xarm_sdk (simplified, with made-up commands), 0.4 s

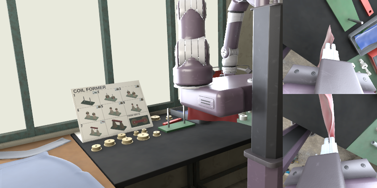R 287 -186 192, 0 1 -100, 73 -68 -1, 2. L 407 -62 191, 13 -6 -99, 73 -67 14, 2. Base. Camera -644 687 460, 90 -39 -18, -41 -91 -7
right.set_servo_cartesian([286.8, -185.9, 191.9, -179.5, -0.2, 47.3])
right.set_gripper_position(21)
left.set_servo_cartesian([406.9, -62.4, 191.5, 171.9, -2.5, 48.1])
left.set_gripper_position(21)
base.move(0.0, 0.0, 0.0)

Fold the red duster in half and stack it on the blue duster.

right.set_servo_cartesian([301.0, -219.2, 191.5, -179.6, 0.4, 33.0])
right.set_gripper_position(7)
left.set_servo_cartesian([447.5, -128.8, 191.5, 167.9, -3.7, 34.1])
left.set_gripper_position(0)
base.move(-0.1, -0.1, 0.0)
